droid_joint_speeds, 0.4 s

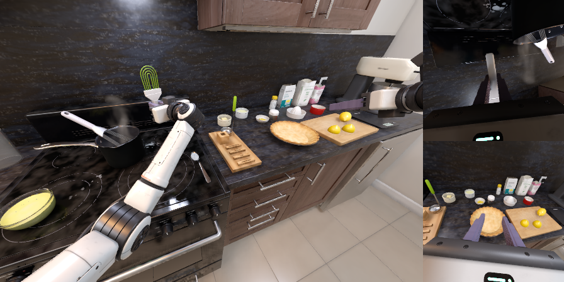R joints 110 87 -95 97 78 -45 17, 599 -530 240, 88 -4 -47, -4 -100 0, 50. L joints 57 -14 -26 64 123 78 57, 740 165 222, 79 60 -13, -60 80 0, 19. Torso joints 361. Base. Head -6 35. Camera 158 -9 432, 82 -8 -57, -10 -99 0

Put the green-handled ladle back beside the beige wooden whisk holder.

[0.00, 0.00, 0.00, 0.00, 0.00, 0.00, 0.00, 0.61, 0.00, 0.00, 0.00, 0.00, 0.00, 0.00, 0.00, 1.00, 0.000, 0.000, 0.000, -0.567, 0.00, 0.00]
